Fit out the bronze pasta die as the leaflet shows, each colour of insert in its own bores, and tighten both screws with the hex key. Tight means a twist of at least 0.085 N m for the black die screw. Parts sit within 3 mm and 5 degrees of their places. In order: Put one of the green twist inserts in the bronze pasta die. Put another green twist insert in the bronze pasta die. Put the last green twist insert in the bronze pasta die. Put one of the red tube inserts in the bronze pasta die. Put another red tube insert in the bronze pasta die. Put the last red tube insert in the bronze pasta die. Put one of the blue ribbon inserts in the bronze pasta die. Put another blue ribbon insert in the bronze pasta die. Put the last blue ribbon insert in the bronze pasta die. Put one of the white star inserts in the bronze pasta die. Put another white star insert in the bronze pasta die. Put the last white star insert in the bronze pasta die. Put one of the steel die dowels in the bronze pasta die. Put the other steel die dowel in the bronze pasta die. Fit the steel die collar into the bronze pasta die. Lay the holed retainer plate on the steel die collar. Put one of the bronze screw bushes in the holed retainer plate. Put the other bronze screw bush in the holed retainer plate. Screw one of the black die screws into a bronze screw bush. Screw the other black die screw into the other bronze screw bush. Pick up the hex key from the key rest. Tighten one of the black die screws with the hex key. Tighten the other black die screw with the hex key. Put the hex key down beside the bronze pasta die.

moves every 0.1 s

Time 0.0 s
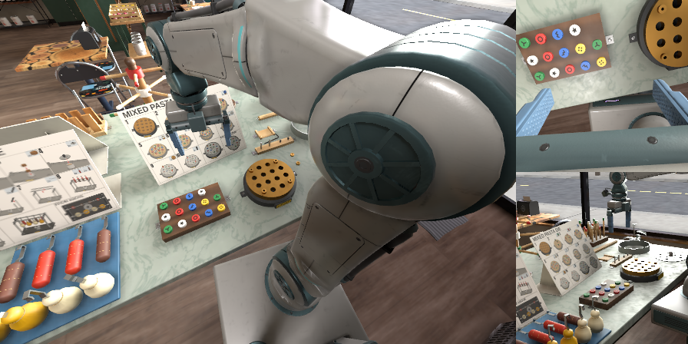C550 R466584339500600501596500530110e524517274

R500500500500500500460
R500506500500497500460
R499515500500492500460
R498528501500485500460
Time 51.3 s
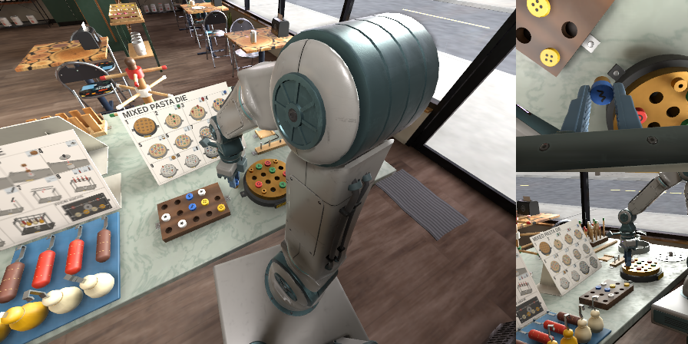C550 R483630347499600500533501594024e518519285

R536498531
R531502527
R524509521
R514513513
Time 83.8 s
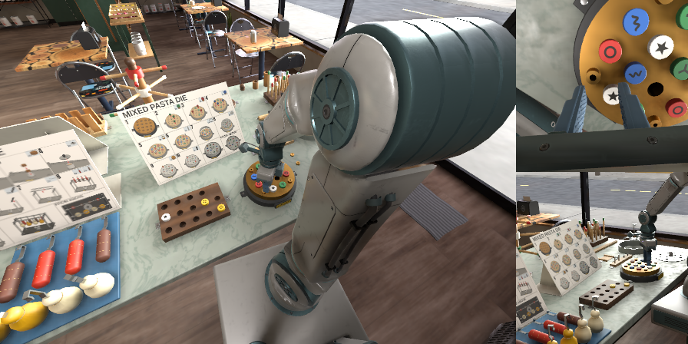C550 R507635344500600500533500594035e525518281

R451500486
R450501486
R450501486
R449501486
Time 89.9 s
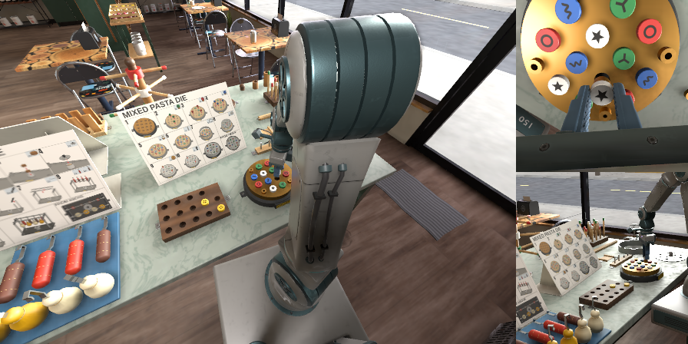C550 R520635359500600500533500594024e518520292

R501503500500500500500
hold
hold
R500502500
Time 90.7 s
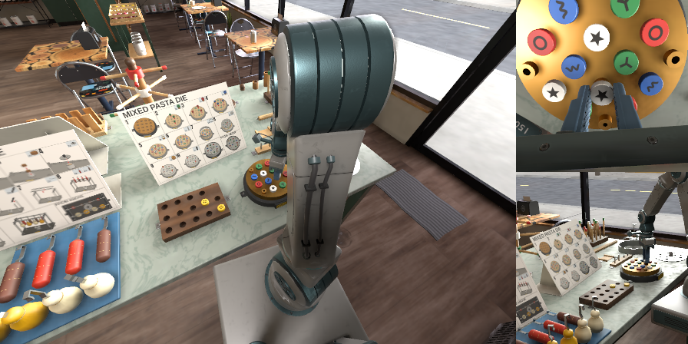C550 R520639359500600500533500594024e516520295

R500511499
hold
R500501500
hold
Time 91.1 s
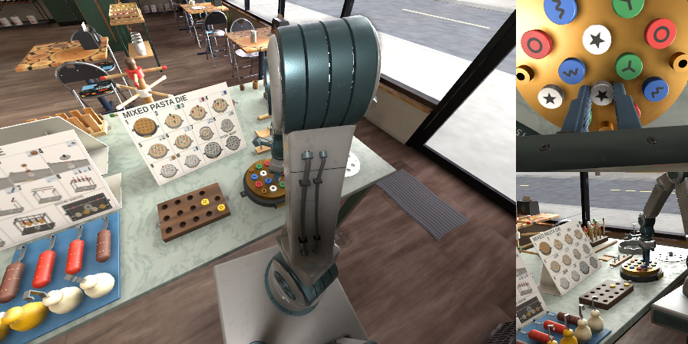C550 R520642359500600500533500594024e515521297

hold
R500500500500500500510
hold
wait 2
R500499500
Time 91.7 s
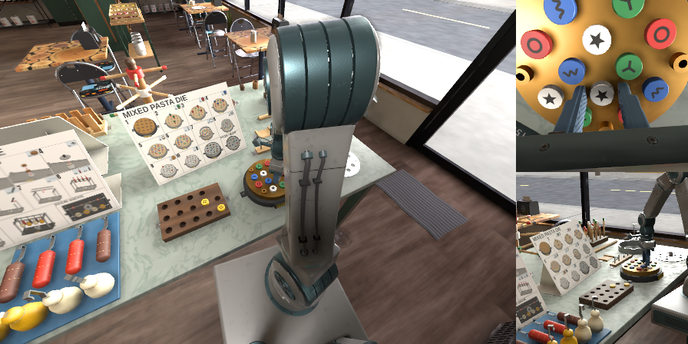C550 R520642359500600500533500594034e515521297

R500492500
R499484502
R497482509500504500500
R494485518500508500488
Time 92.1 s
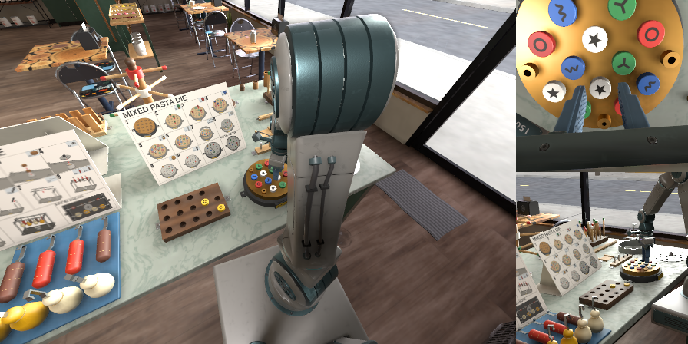C550 R519636361499600501535500594034e516520294

R490491531500513500500
R488496541500518500500
R486499547499520500500
R485499547500521500500
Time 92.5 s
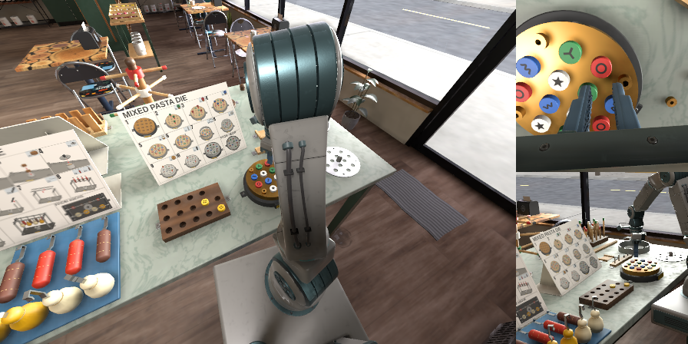C550 R514634377500600500557500582022e509525305

R486499547501521500500e475521533
R486499547500520500500
R485499547500520500500
R487499545501520500500
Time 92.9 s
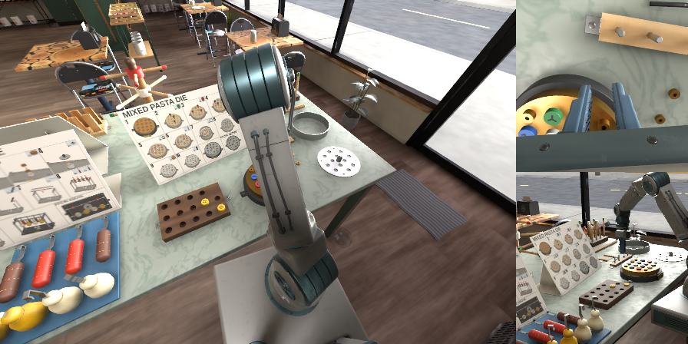C550 R508633398500600500580500560022e499535320

R490503537501517500500
R492508527500513501500
R495512516500507501500
R499514506501502500500
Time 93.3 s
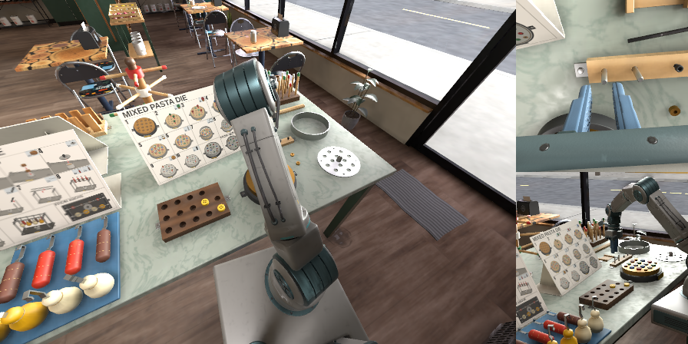C550 R504636410499600499590501543022e495543330

R500510501
hold
R500500500
hold
R500500500
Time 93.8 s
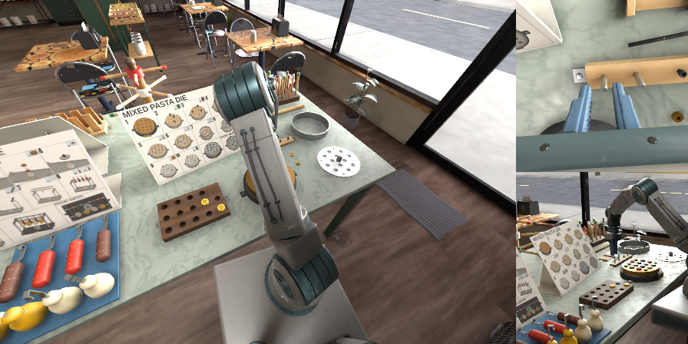C550 R504638411500600500590500543022e494544331

R501505500
R502511499
R502513499
R501512499
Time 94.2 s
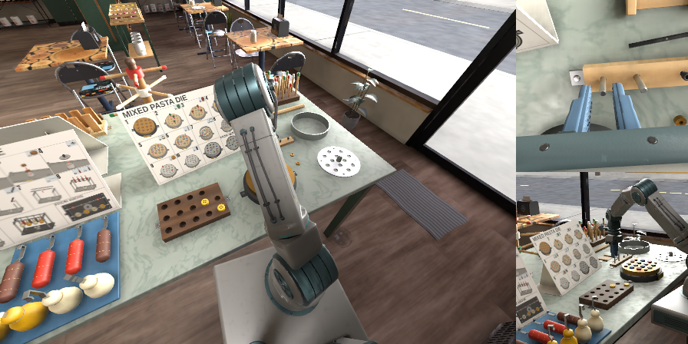C550 R505642410500600500590500544022e494545332

R501508500e496504503
R500505500
hold
hold
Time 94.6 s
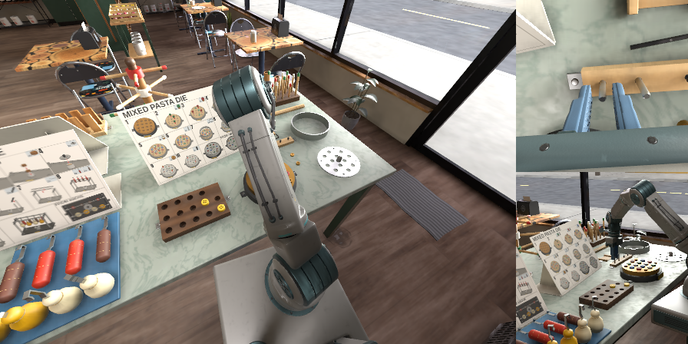C550 R505645410500600500590500544022e493546333

R500499500500500500478
hold
hold
hold
R501499500
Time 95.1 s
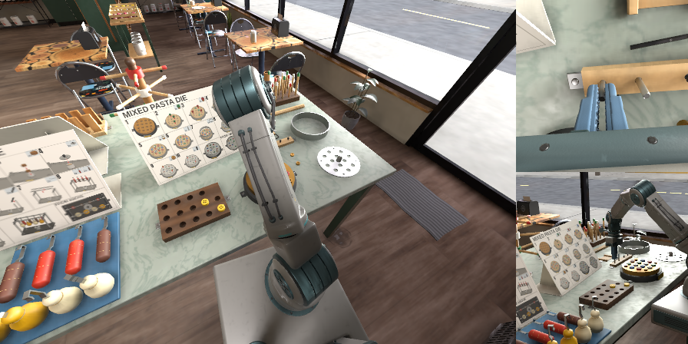C550 R505645410500600500590500544006e493546333

R501492500
R500482499
R500469492
R500462483
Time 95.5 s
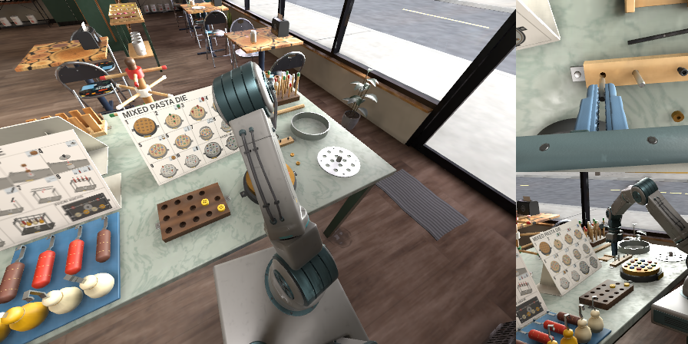C550 R505637409500600501590500544006e494542329

R501469468
R501481457
R501489452
R502492450
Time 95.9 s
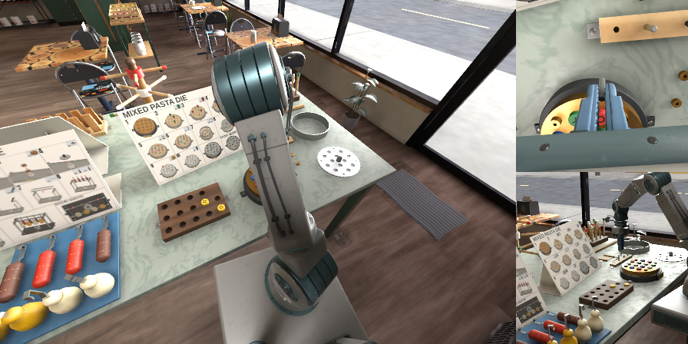C550 R505627392499600501590500544006e499530313

R502493450e517478458
R502493450e521480458
R501493450
R502493450
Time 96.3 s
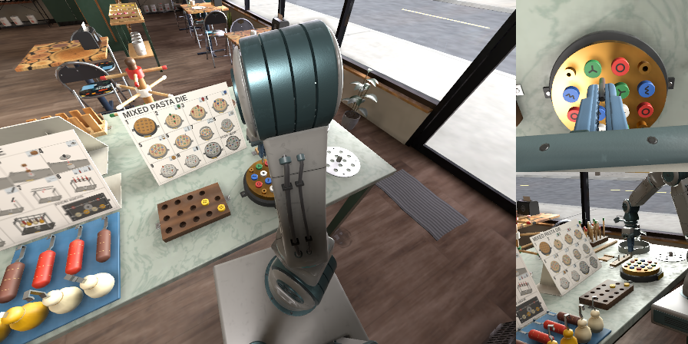C550 R506624370499600501590500544006e509521294

R502492450
R502493451
R502494455
R501497462
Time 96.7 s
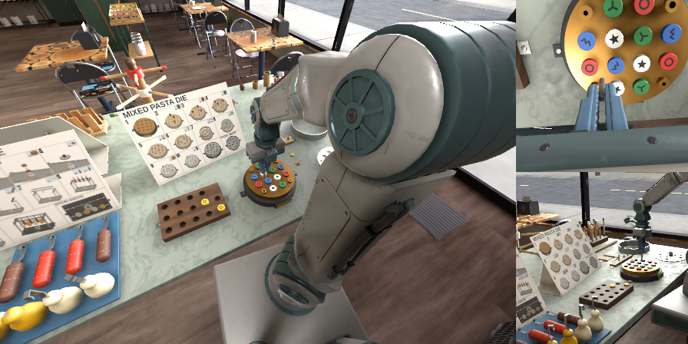C550 R507622349499600501590500543006e531518278

R500505477
R500511491
R500508498
hold
